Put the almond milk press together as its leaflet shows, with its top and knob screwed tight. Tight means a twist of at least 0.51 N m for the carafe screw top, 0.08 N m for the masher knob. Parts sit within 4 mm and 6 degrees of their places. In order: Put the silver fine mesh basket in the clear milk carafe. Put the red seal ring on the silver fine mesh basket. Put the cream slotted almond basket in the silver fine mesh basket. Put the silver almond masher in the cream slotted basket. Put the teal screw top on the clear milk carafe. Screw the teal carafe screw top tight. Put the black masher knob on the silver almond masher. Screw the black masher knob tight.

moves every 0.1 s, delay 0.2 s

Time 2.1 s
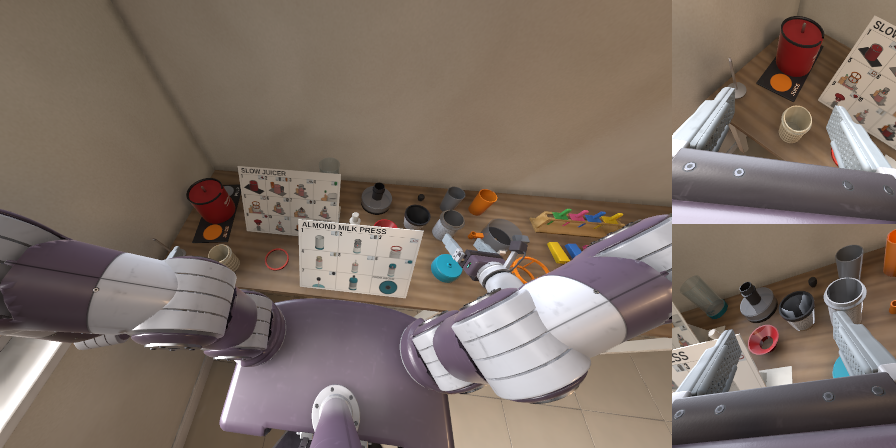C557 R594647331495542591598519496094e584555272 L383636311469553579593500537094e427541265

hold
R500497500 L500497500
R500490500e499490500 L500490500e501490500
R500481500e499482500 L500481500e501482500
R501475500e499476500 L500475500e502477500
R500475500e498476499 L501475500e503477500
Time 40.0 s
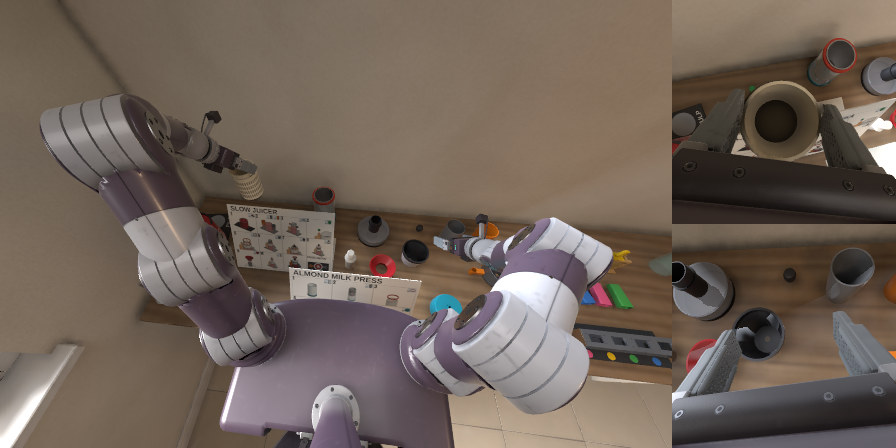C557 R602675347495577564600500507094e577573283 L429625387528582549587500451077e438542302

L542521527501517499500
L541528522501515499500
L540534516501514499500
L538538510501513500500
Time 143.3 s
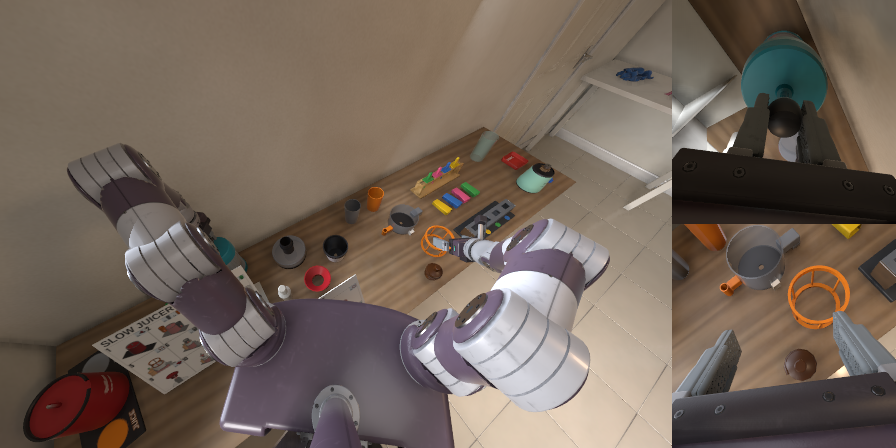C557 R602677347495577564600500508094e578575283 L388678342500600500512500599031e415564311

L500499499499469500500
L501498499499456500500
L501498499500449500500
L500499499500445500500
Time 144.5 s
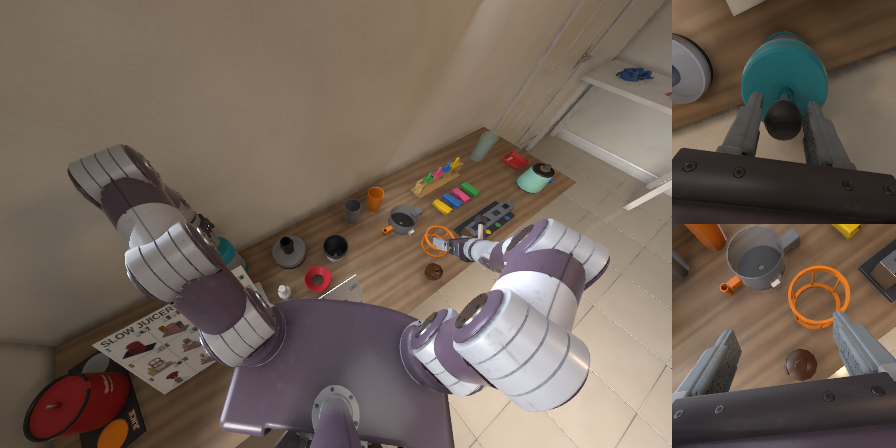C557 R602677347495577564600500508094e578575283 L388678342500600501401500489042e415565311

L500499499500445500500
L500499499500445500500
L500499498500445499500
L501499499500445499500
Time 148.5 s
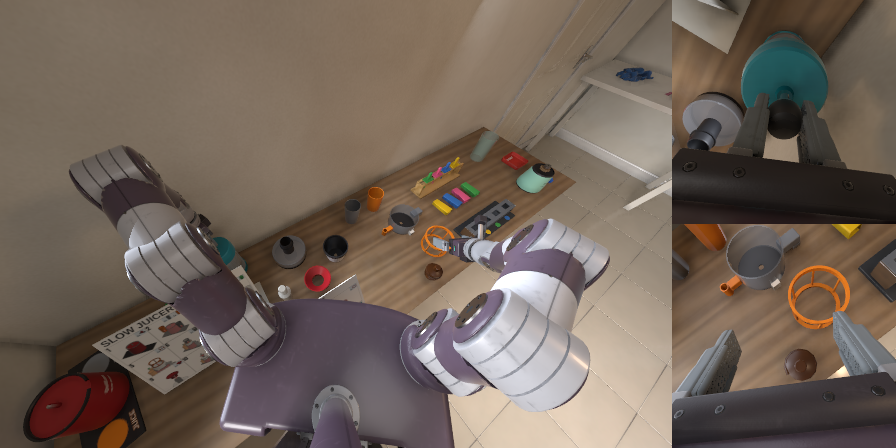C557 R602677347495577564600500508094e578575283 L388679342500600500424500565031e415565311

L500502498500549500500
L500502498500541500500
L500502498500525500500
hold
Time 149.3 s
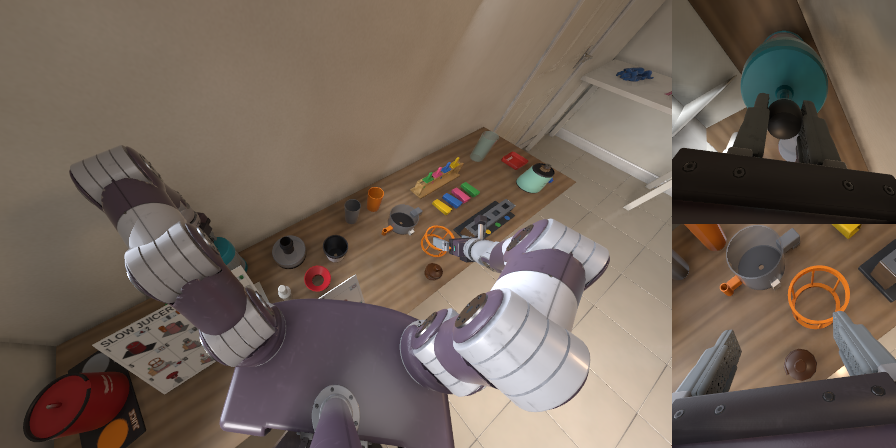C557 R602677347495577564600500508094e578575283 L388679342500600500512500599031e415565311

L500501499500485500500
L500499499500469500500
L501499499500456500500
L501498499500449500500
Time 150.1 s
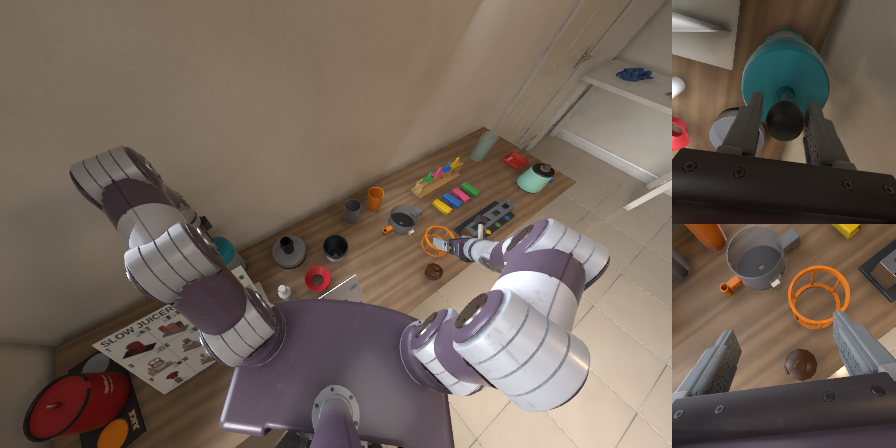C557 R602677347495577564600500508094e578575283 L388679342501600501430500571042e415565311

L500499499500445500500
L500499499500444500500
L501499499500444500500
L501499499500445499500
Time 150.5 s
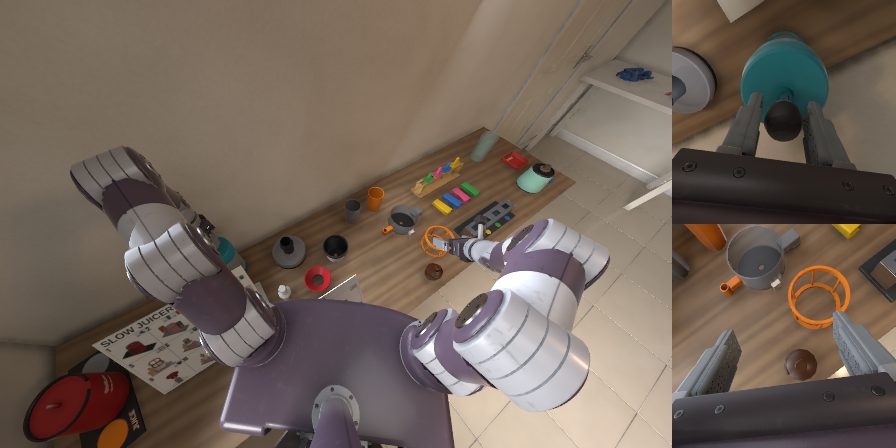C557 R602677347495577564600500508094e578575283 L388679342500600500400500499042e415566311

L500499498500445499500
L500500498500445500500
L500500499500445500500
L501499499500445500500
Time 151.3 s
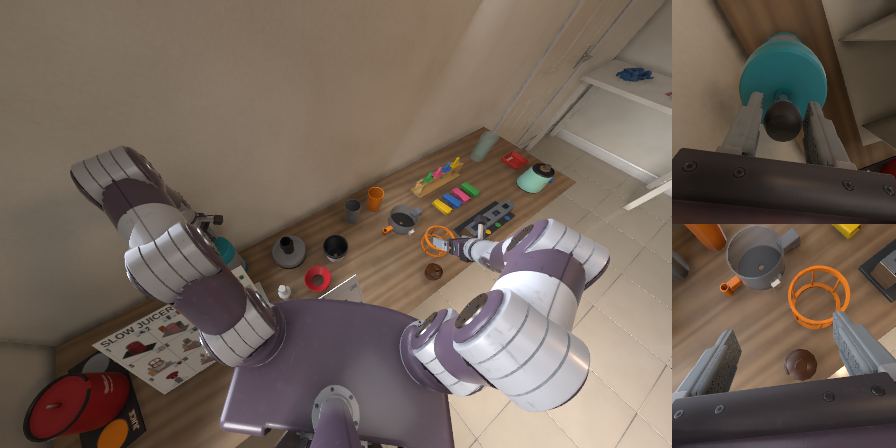C557 R602677347495577564600500508094e578575283 L388679342500600500505500400042e415565311

L501499499500451500500
L501499499500460500460
L500499499500477500460
L500499498500492500468
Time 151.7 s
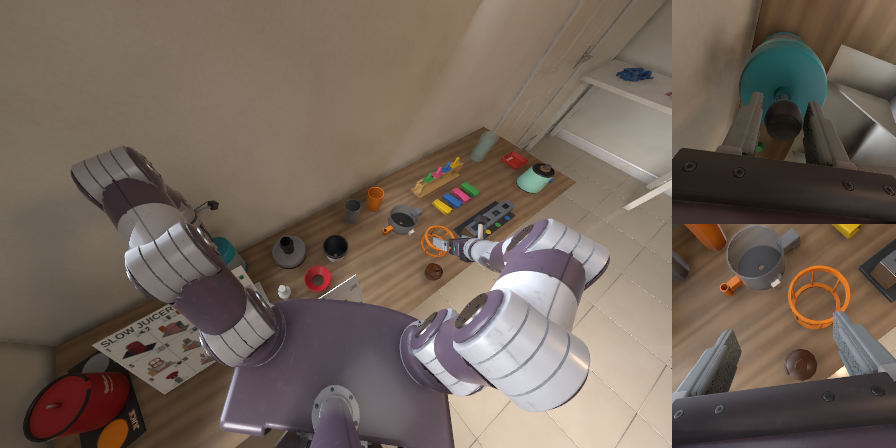C557 R602677347495577564600500508094e578575283 L388679342500600500571500430041e415566311

hold
hold
hold
hold
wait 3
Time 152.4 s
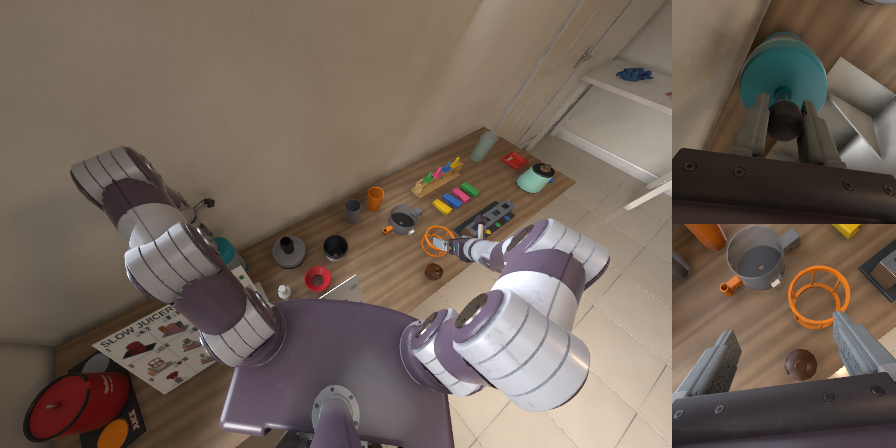C557 R602677347495577564600500508094e578575283 L388679342500600500580500440031e415566311

L500500498
L500502498500502500500
L501502498500515500500
L501502498500531500500
L501502498500544500500
L500502498500552500500
L501502498501555500500
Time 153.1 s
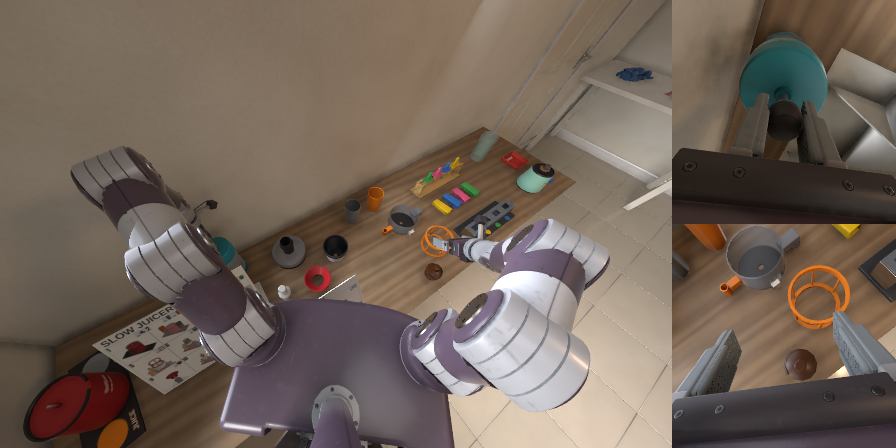C557 R602677347495577564600500508094e578575283 L388679342500600500565500424031e415566311

L501502498501556500500
L501502498501556500500
L500502499500556500500
L501502499500556500500
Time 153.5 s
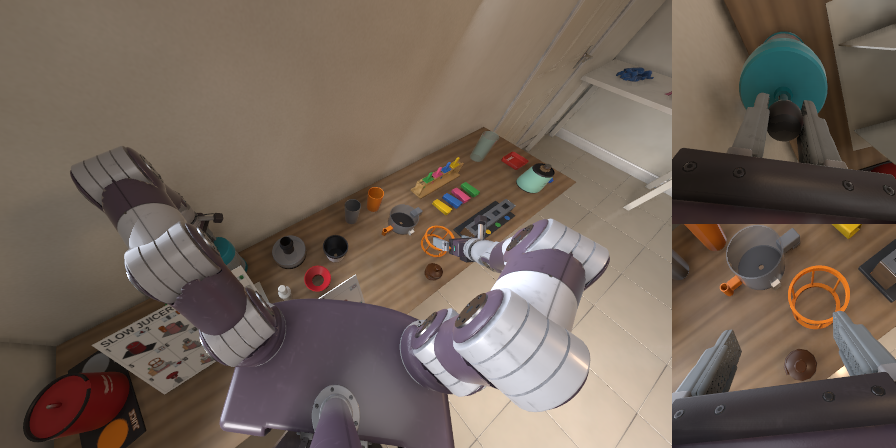C557 R602677347495577564600500508094e578575283 L388679342500600500494500400031e415566311

L501502498501556500500
L501502498501556500500
L501502498500556499500
L501502498500556499500
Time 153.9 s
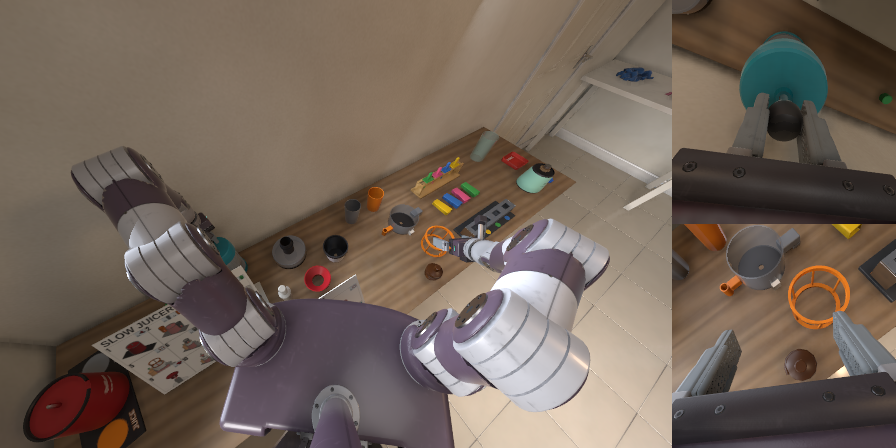C557 R602677347495577564600500508094e578575283 L388679342500600500424500435031e415566311

L501502498500556500500
L501502498500556500500
L501502498500556500500
L500502498500556500500
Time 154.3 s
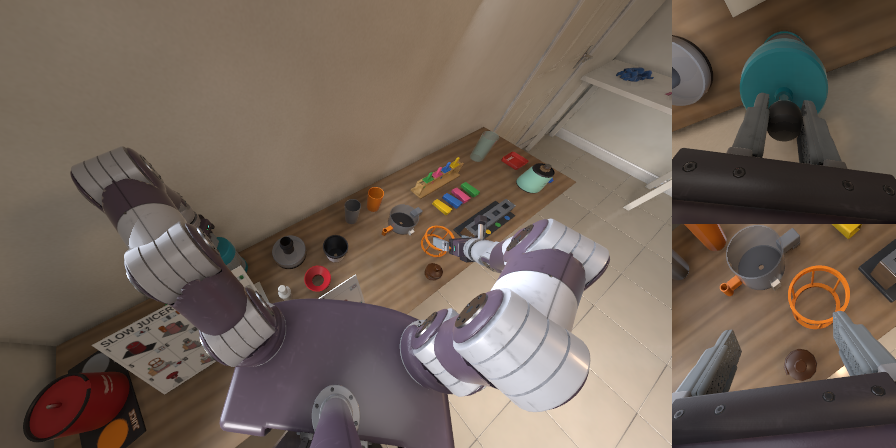C557 R602677347495577564600500508094e578575283 L388679342500600500401500510031e415566311

L500502498500556500500
L500502498500556500500
L500502498500555500500
L500502498500549500500
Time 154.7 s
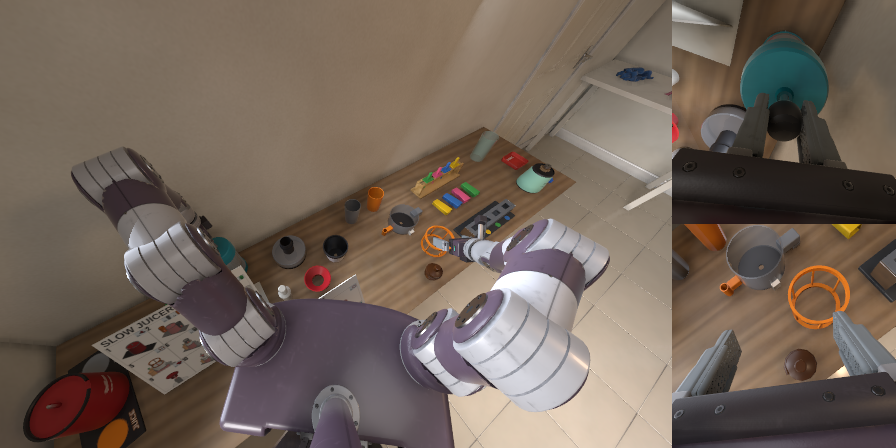C557 R602677347495577564600500508094e578575283 L388679342500600500439500579031e415566311

L500502498500540500500
L500502498500524500500
hold
hold
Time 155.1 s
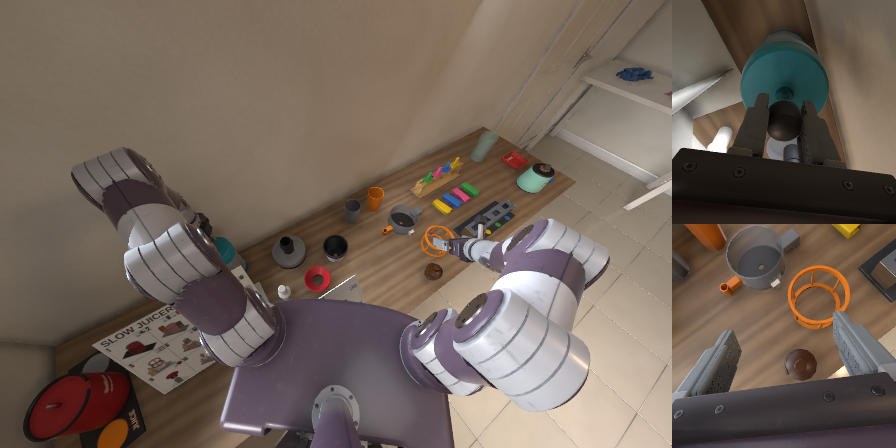C557 R602677347495577564600500508094e578575283 L388679342500600500504500600031e415566311

L500502498500501500500
L500502498500501500514
L500502498500501500511
L500500499500498500500
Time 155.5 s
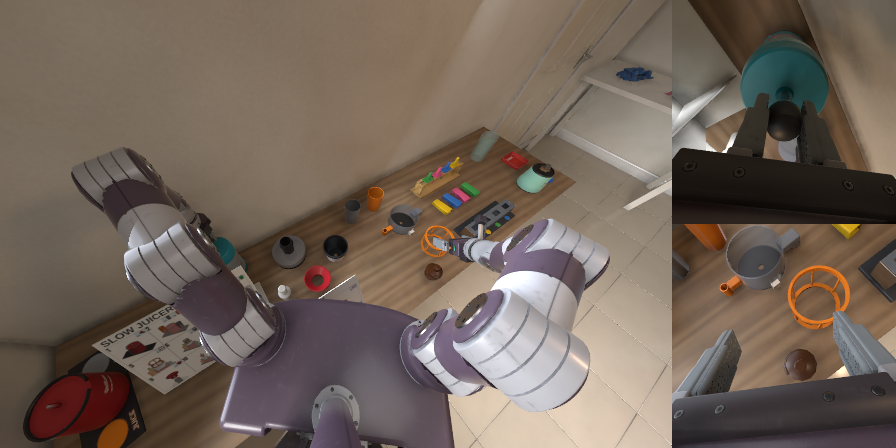C557 R602677347495577564600500508094e578575283 L388679342500600500511500599031e415566311

L500498499500485500500
L501498499500470500500
L501499499500458500500
L500499499500451500500
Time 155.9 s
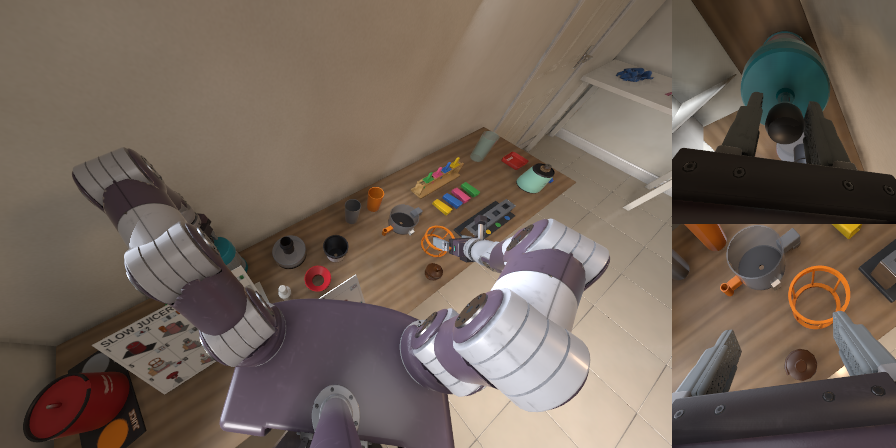C557 R602677347495577564600500508094e578575283 L388680342501600500504500600042e415566311

L500499499500448500500
L500499499500448500500
L501499499500454500500
L500499499500462499460
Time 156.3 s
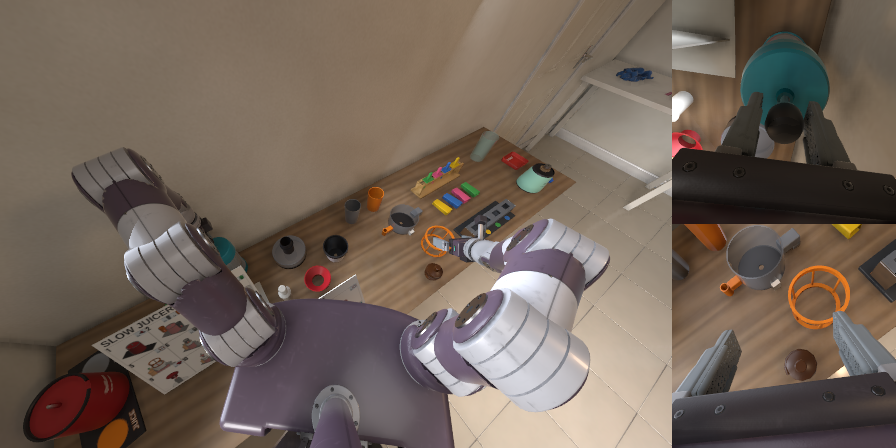C557 R602677347495577564600500508094e578575283 L388680342500600500440500580042e415566311

L500499499500478499460
L500500499500492500460
hold
hold
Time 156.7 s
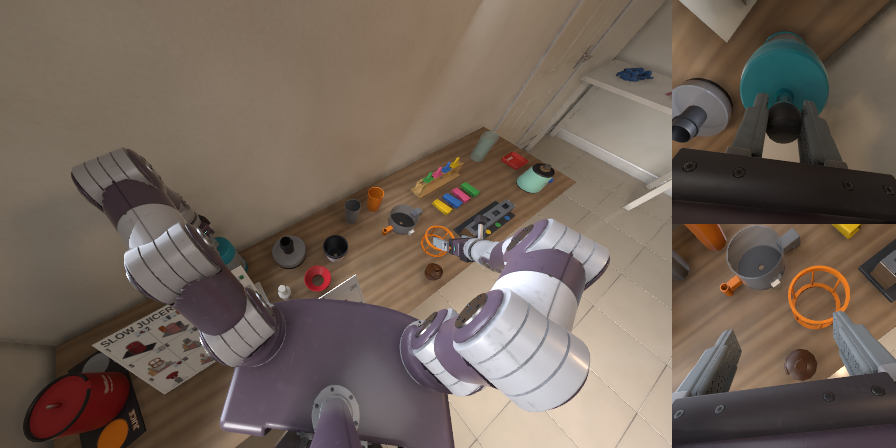C557 R602677347495577564600500508094e578575283 L388680342501600501408501538032e415566311

hold
L501503498
L501505498500502500500
L500506498500511500500
L500506499500523500500
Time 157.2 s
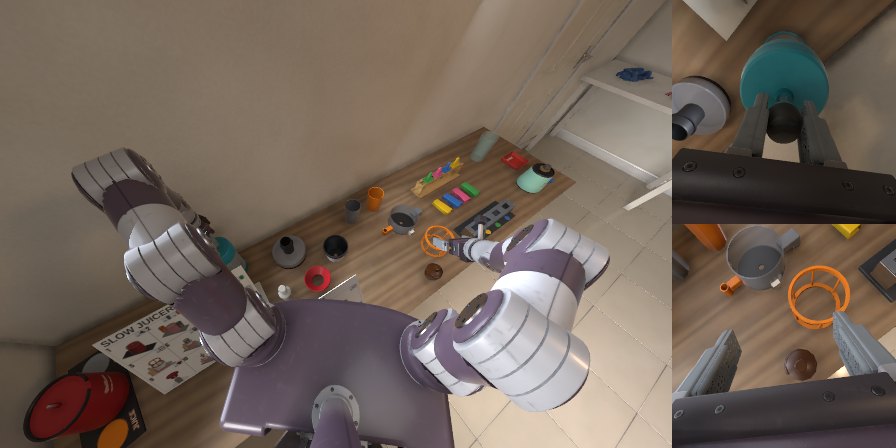C557 R602677347495577564600500508094e578575283 L388680342500600501407500537032e415566311

L500506499499532500500
L500506499500537500500
L500506498500536500500
L500506498500530500500
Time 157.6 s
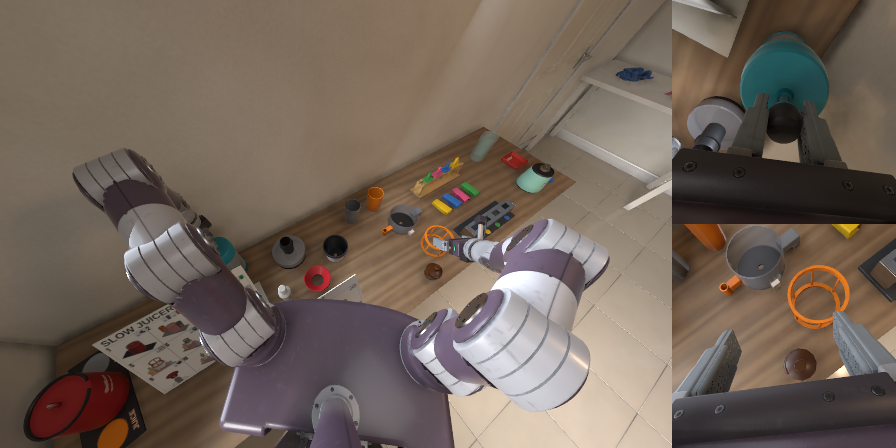C557 R601677347495577564600500508094e577575284 L388680343501600500425500566032e414567311

L500506498500518500500
hold
hold
hold
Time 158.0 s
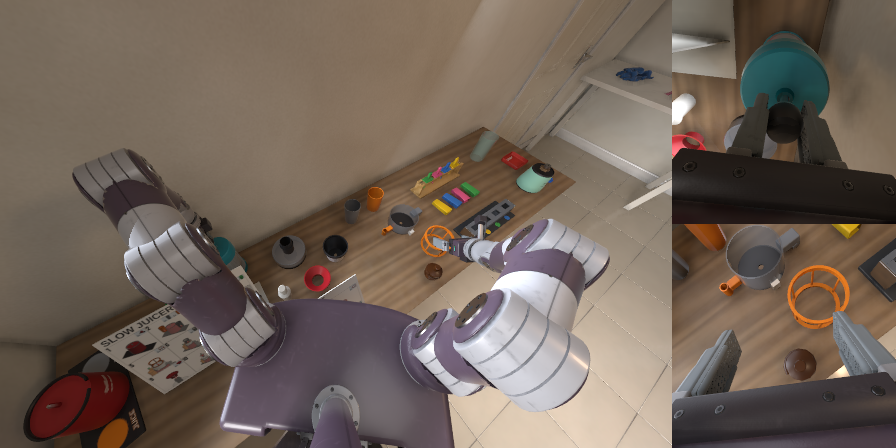C557 R601677347495577564600500508094e577575283 L388680342501600500452500588032e414567311

L501504498500501500534
L501502498
hold
hold
L500498499
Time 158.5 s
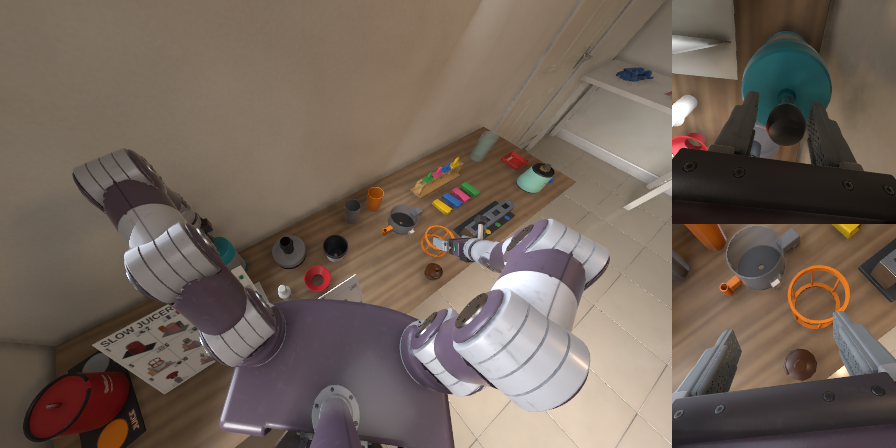C557 R602677347495577564600500508094e578575283 L388680342501600500452501588065e415567311

hold
hold
hold
hold
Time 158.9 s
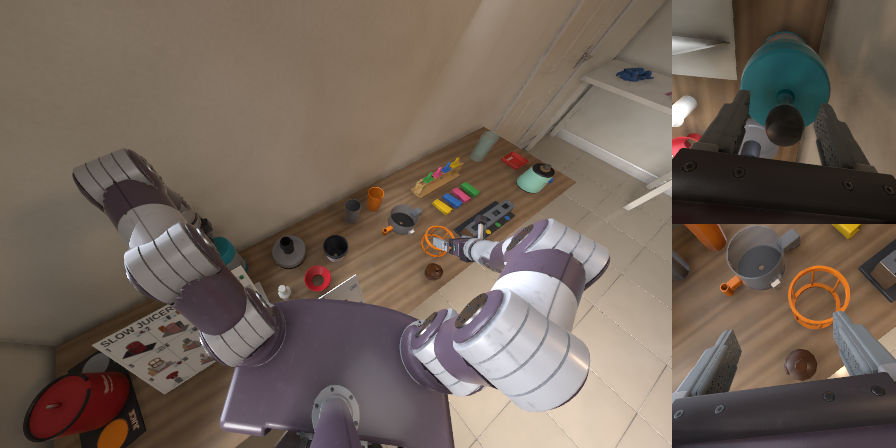C557 R602677347495577564600500508094e578575283 L388680342501600500453500588066e415567311

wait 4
L501487500
L501474499
L500465496
L499465492500497500528
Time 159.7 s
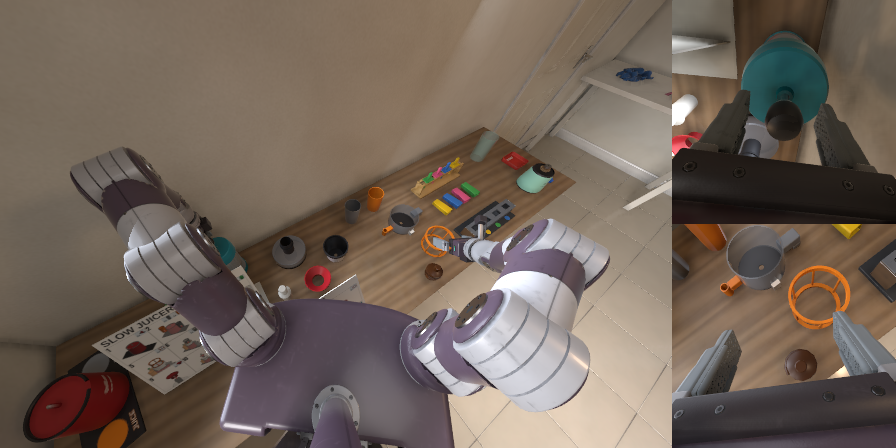C557 R602677347495577564600500508094e578575283 L388677342501600500453500588066e416566310

L499473491503481500500
L498483491505463500500
L498489490507452499500
L498491489508449498500
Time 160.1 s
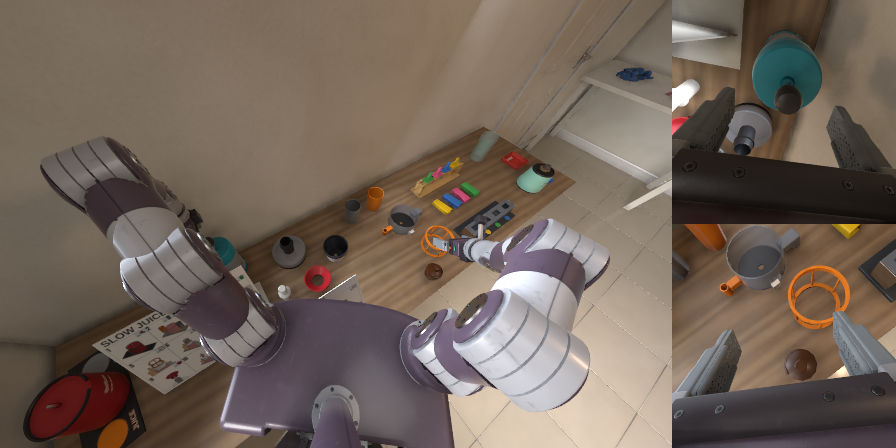C557 R602677347495577564600500508094e578575283 L388665340500600503437497578094e419557305

L498492487508449496500
L497492486508449495500
L498492486509449493500
L499492487509450492500
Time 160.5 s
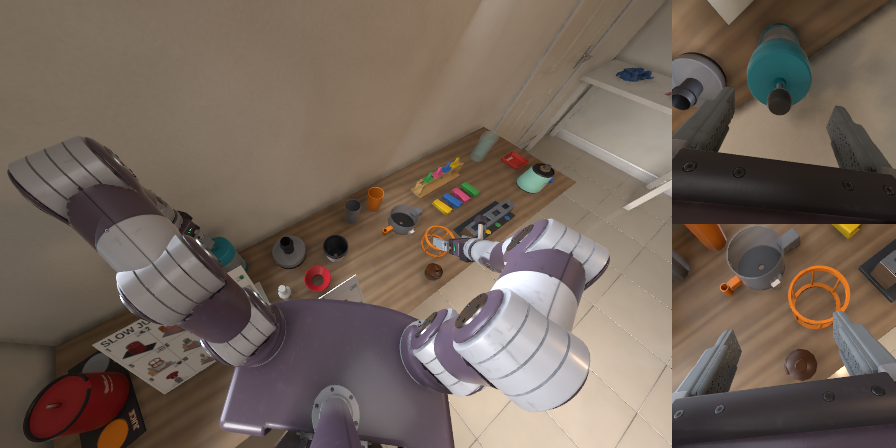C557 R602677347495577564600500508094e578575283 L387661335497599514401495515094e421552298

L501492488510450491500
L502492490510450490500
L504491492510451489500
L506491494511452488500
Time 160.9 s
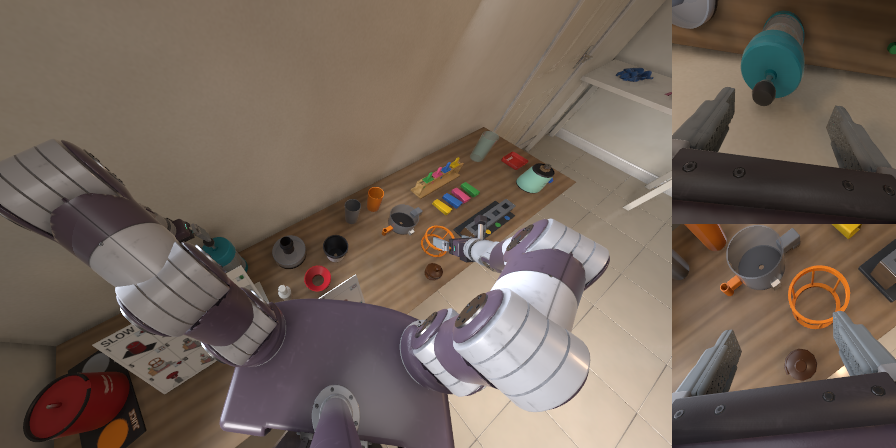C557 R602677347495577564600500508094e578575283 L386658330494597525418509444094e423548291

L508491497512452486500
L509491498513453483500
L510491500514454481500
L510492501514455479500
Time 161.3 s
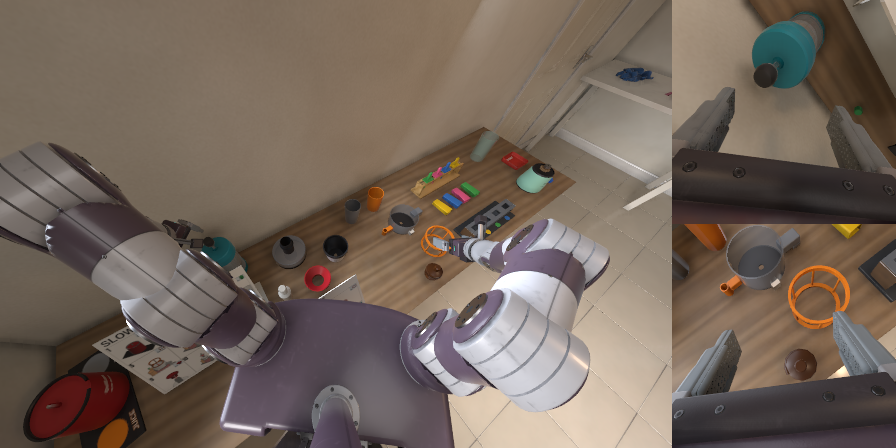C557 R602677347495577564600500508094e578575283 L389655329490593535478532408094e427545286

L512492503514456477500
L513491504514457476500
L514491504513458474500
L515491505513459472500
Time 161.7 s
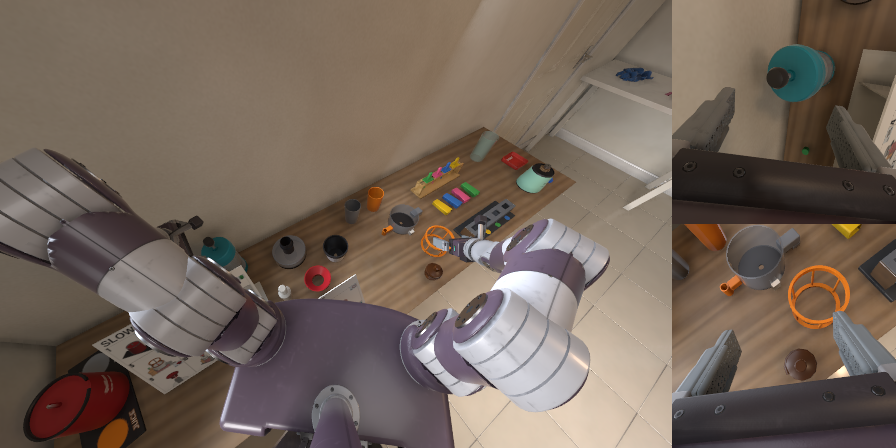C557 R602677347495577564600500508094e578575283 L394652330491588547550545426094e431544282

L516491507513460471500
L516491507512462471500
L514492506510469475500
L510494504508478480500
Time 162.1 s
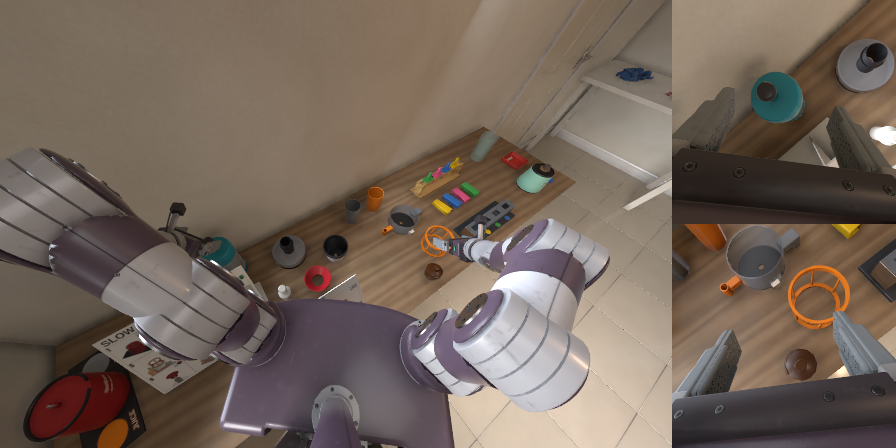C557 R602677347495577564600500508094e578575283 L400648332493581558595523479094e433542280

L506497502505488489500
L502498500502496496500
hold
hold
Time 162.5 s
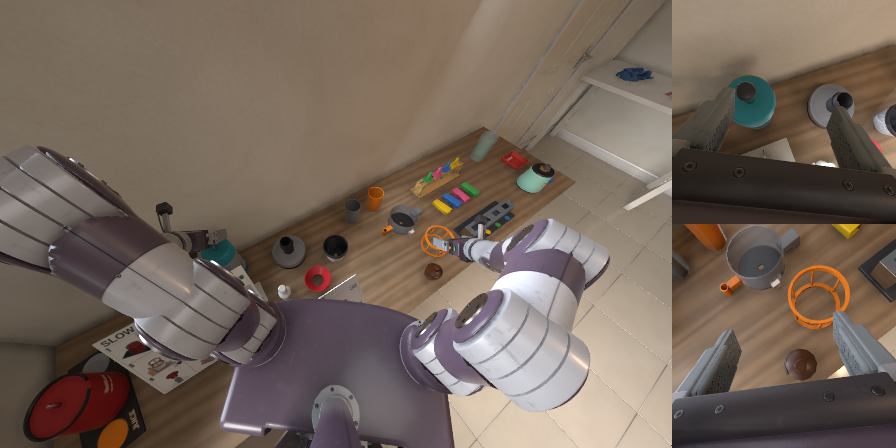C557 R602677347495577564600500508094e578575283 L404646334494576564600500508094e434541279

L500500500
hold
hold
hold
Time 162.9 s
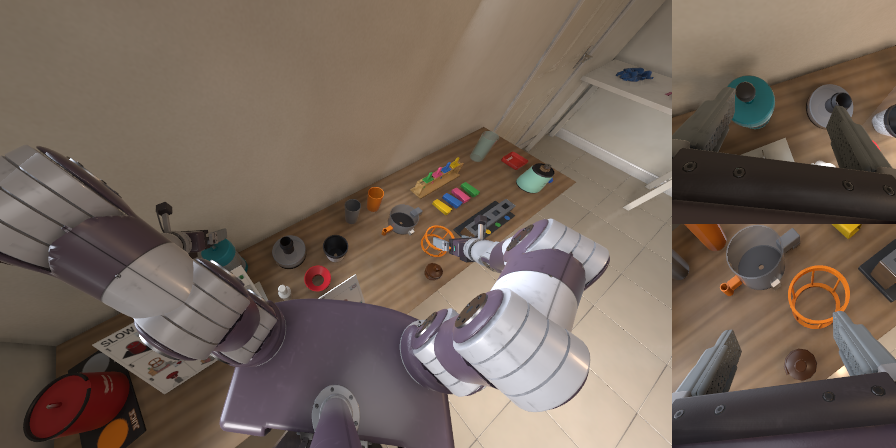C557 R602677347495577564600500508094e578575283 L404646334495576564600500508094e434541279

hold
hold
hold
hold
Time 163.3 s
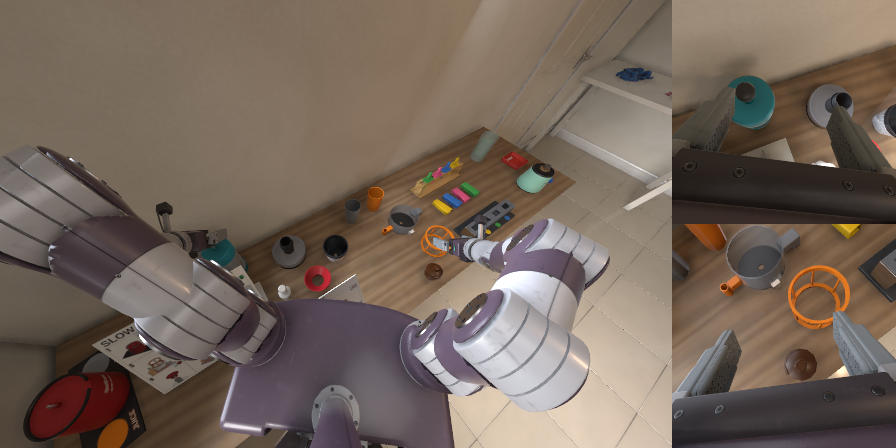C557 R602677347495577564600500508094e578575283 L404646334495576564600500507094e434541279

done
